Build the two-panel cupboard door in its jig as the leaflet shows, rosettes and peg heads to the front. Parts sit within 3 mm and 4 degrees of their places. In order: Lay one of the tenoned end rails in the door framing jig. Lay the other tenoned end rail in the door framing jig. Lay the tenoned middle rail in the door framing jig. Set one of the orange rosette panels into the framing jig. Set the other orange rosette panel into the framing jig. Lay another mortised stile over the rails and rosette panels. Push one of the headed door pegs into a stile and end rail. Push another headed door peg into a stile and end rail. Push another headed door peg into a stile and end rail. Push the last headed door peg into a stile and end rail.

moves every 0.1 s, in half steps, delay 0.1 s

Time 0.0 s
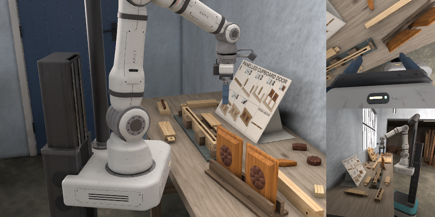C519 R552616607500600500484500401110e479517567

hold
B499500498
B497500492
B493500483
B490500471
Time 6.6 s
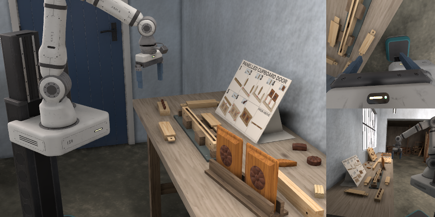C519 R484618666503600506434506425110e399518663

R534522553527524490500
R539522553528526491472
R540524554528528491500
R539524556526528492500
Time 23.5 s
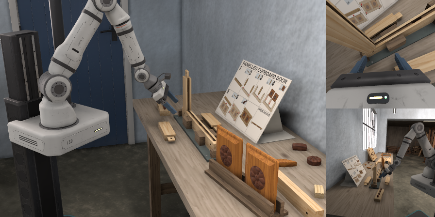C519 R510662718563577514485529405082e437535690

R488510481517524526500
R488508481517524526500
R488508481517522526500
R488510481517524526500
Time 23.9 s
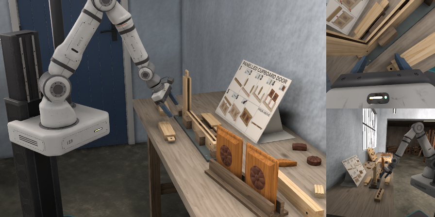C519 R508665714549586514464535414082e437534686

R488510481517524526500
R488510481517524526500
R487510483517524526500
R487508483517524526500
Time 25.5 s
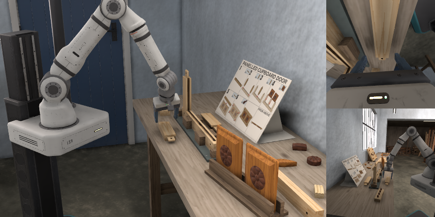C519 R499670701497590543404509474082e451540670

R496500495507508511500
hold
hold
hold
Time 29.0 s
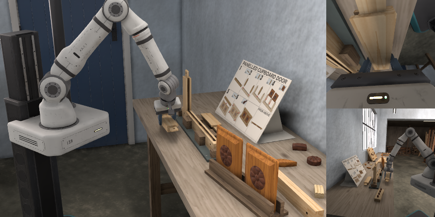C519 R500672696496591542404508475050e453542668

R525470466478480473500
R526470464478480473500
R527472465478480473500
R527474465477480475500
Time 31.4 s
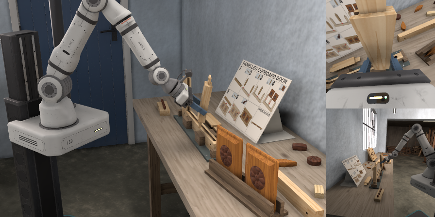C519 R539641648578562507499512401050e437531655

R535492456485472477500
R529504462488476481500
R523516469492480486500
R513526482496488491500
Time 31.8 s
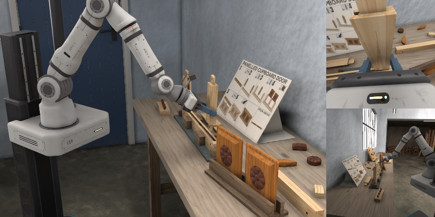C519 R546641639584552517518502402050e443536646

R505526491
R501518498498500499500
hold
hold
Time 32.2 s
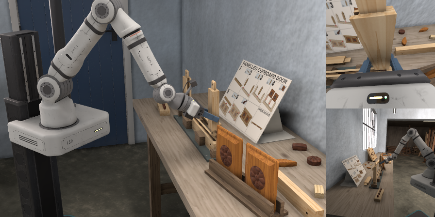C519 R547646638585550519522500402050e448540643

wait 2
R500504500
R501512498501498498500
R504518498
R504522498
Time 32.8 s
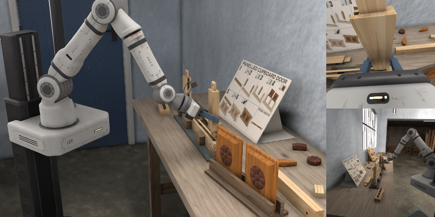C519 R547647638585549519523500403050e448541642

R502520501
R500518500
R500516500
R500512500
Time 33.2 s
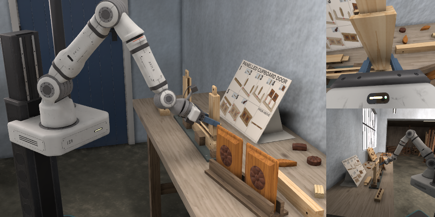C519 R548651637585549520523500403050e451544641

hold
hold
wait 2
R500506500
R500512500
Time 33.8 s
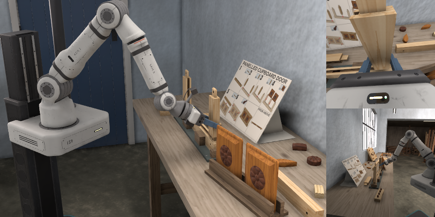C519 R548653637585549520523500403050e452545641

R500518500
R500520500
R500520500
R500516500
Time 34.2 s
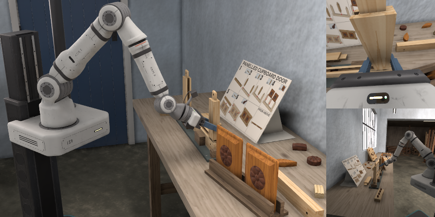C519 R548656637585549520523500403050e454547640

R500508500
hold
hold
R500506500500500500516
hold
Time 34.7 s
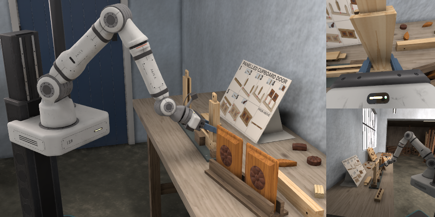C519 R548657637585549520523500403050e456548640

hold
hold
R497498501
hold
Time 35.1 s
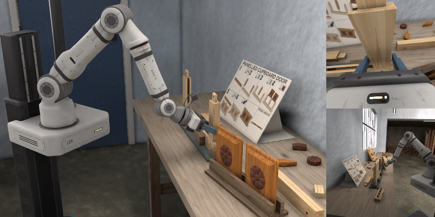C519 R548658637585549520523500403066e456549639

hold
hold
hold
R480496495
R458490492
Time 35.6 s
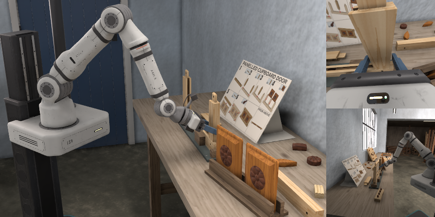C519 R548658637585549520523500403066e456548640

R444472493501504503500
R446454501501508503500
R459430518503514506500
R472416537506518510495
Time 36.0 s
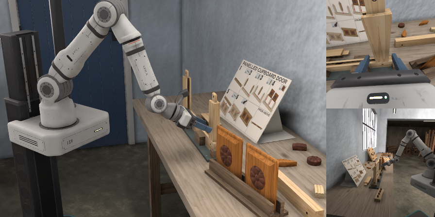C519 R538653636585550518520501402066e449542640

R481410552509524512500
R485416561513528513500
R492430565519528516500
R494442566522528518500
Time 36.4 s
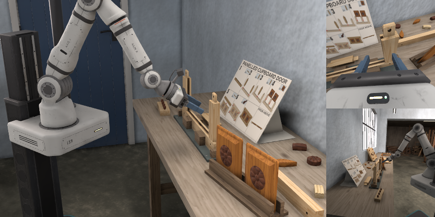C519 R534636645583555507504508400066e432528653

R496456565524526519500
R499466564525524517500
R502478564524524519500
R503486562526524520500
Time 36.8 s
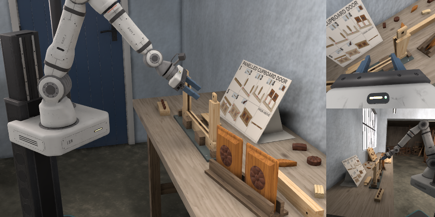C519 R532626659576565502483523404061e422523661

R504494560526522520500
R505500559525522521500
R508506558524520523500
R508512558524520523500
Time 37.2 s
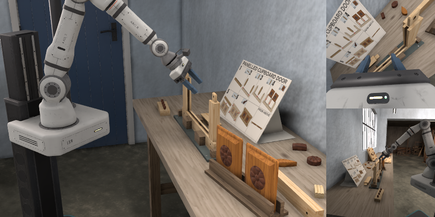C519 R533624669568573503466535413061e421523665

R509516556525520524500
R510520554524520526500
R510524554524518526500
R510528554523518528500
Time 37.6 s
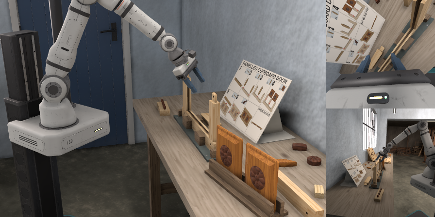C519 R535627683553584507445541428061e428526668

R510530554523518528500
R512534554522518527500
R512538551520516528500
R514540552520516528500
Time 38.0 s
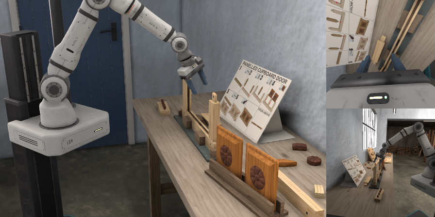C519 R537633694537591516428539443061e437531671

R515544553522516529500
R515546553522516529500
R516550551519516530500
R518554552519516530500
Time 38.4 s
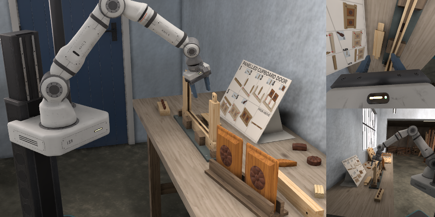C519 R540641703522594525416531455061e450540675

R519560555519514530500
R521564554521514531500
R524572554519514530500
R526578550518512529500
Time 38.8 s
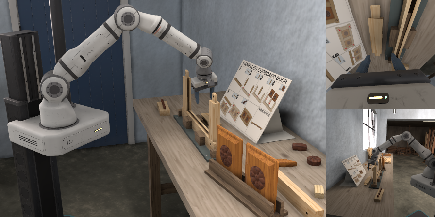C519 R544654716502593538406515470061e464554678

R524574542516508524500
R518560532513506517500
R509534517507504509500
hold
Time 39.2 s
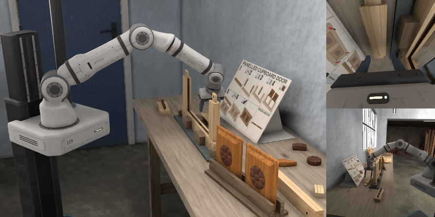C519 R549668724490588547403501477061e475574680

hold
hold
hold
R500514500
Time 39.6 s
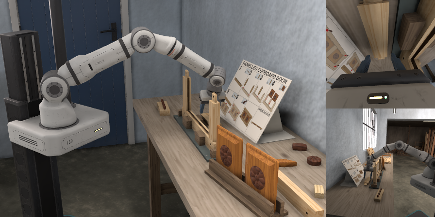C519 R549671725489587549402499478061e476575681

R501530503
R501544503
R501546503501500498500
R500540500
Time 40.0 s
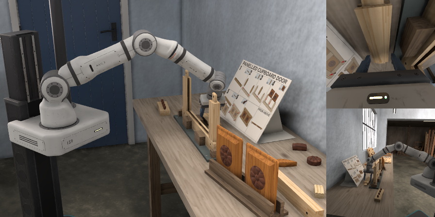C519 R549676726488587549402499478061e477579681

R500530500
R500516500
hold
hold
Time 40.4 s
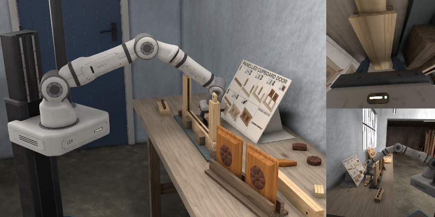C519 R549682726489586549402500478061e479582681

R500500500500500500460
R500500500500500500460
R500500500500500500460
R500500500500500500460
R500500500500500500460
R500500500500500500490
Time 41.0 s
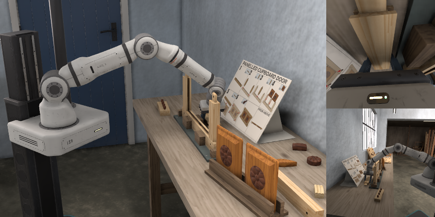C519 R549682726489586549402500478050e479582681

R500500500500500500490
R500500500500500500490
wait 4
R500484500
R501464498499500497500
R500440496496498491500
R497426489495494485500
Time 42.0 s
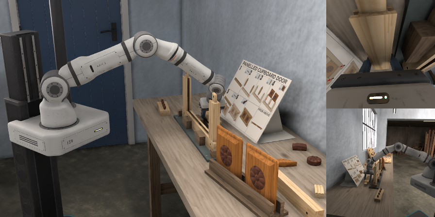C519 R550679726490586549402501478050e478580681

R496418484490490478500
R495420476487488471500
R494426475486486469500
R495434474484484468500
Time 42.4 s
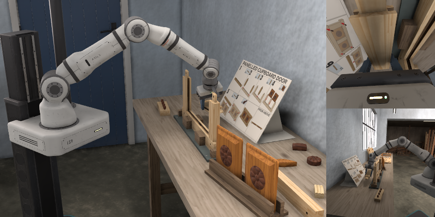C519 R549662722502591542406516471050e470565680

R495440474484484468500
R495444474484484468500
R495448474483484469500
R495450474483482469500
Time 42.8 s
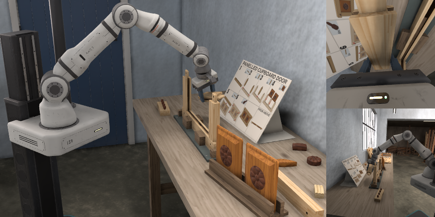C519 R548650716520592534416533457050e460550679

R495454474483482469500
R493456473483482469500
R494460475482482468500
R494462475481482470500
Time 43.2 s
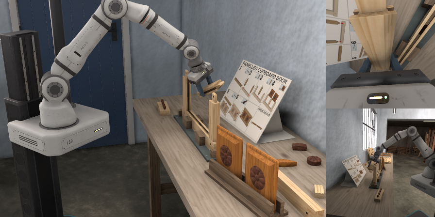C519 R547642712534590527429543445050e450541678

R494464475480482472500
R493466473481482473500
R492470474481482473500
R492474474480482472500
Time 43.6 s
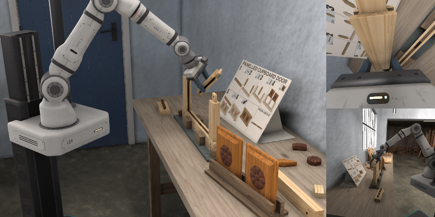C519 R545634706551584520449548428050e441534676

R492478474480480472500
R493480473478480473500
R491484472478480473500
R491486472477480475500
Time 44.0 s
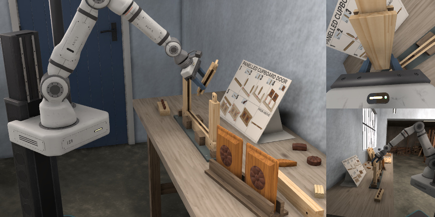C519 R544629700564575517470544416050e435530674

R489490471477480475500
R489496471477480475500
R489502471476480477500
R489504471476480477500
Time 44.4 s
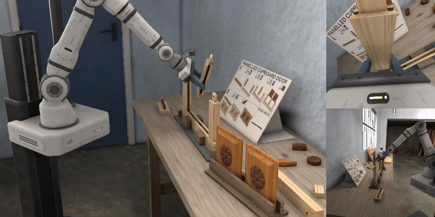C519 R541628695574565515490534406050e431528672

R488510470475480479500
R487518471475480479500
R487530471474478480500
R486540469476478481500
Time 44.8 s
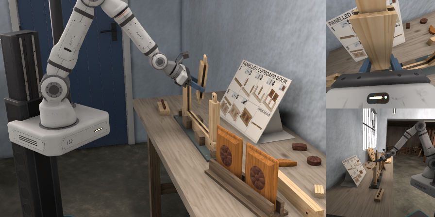C519 R539631689582556516508517402050e431528670

R487552471479480485500
R487562479483486490500
R493558489490492494500
R496544495497496498500
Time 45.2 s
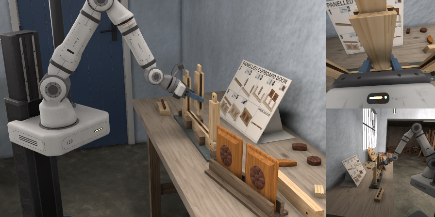C519 R537642684584550519522501402050e439532668

R498522496
R498506499
hold
hold
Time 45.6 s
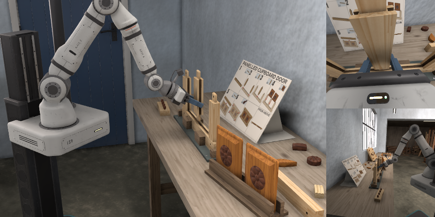C519 R536646683584550520523501403050e444535668

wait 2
R502504501
R503508502
R505510503498498499500
R503508502
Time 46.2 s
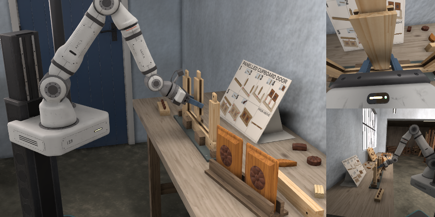C519 R537647683584550520523501403050e445536668

R502508501
R500510500
R500514500
R500516500
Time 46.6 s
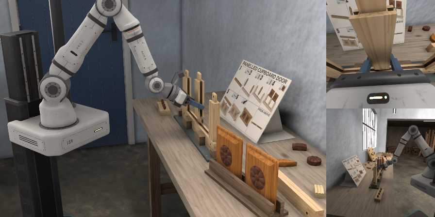C519 R537649684584550520524500403050e447537668

R500516500
R500512500
R500506500
hold
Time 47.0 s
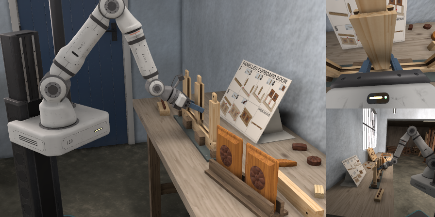C519 R537652684584550520524500403050e449539668

hold
hold
R500504500
R500512500
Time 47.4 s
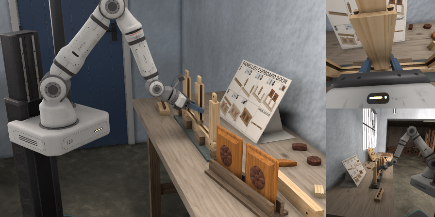C519 R537653684584550520524500403050e449539668

R500520500
R500520500
R500518500
R500516500
